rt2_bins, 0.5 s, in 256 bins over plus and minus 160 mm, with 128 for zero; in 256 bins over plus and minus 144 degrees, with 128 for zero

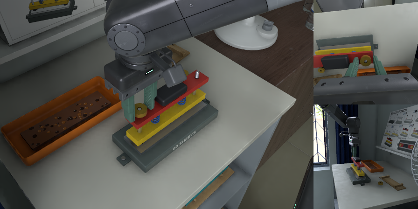R 505 139 129, 0 0 -100, 26 97 0, 38. Camera 273 478 576, 34 -59 -73, -85 -53 3

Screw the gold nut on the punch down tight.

0 128 127 128 128 128 181 167
